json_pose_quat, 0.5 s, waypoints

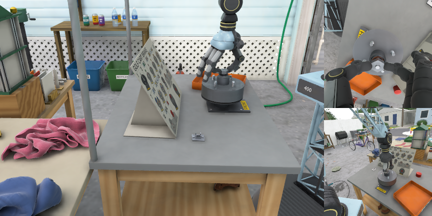R 457 -243 158, -1 -2 -100, 100 -6 -1, 26, tips 0 -27 157, 30 98 175, 0 23 160, -30 95 176. Base. Camera 1135 708 555, -35 -83 -44, -92 39 -1
{"arm": {"position": [0.457, -0.243, 0.158], "rotation": [0.004, 0.729, 0.684, -0.014], "gripper": 0.026, "thumb": [0.000, -0.027, 0.157], "index": [0.030, 0.098, 0.175], "middle": [0.000, 0.023, 0.160], "ring": [-0.030, 0.095, 0.176]}, "base": [0.000, 0.000, 0.000]}

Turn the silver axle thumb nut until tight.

{"arm": {"rotation": [0.009, 0.943, 0.332, -0.010], "gripper": 0.011, "thumb": [0.000, -0.019, 0.154], "index": [0.030, 0.096, 0.176], "middle": [0.000, 0.009, 0.153]}}
